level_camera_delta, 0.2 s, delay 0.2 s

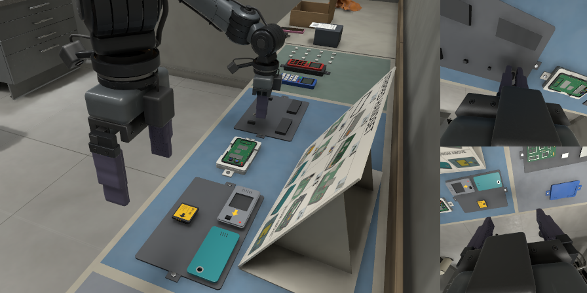R -96 282 367, 0 100 0, -37 0 -93, 94. L 127 494 913, 1 100 0, -24 0 -97, 11. Base. Camera 540, 1 56 83, 100 -2 0

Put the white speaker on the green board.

R500500499 L471482416500512501498 B500500500
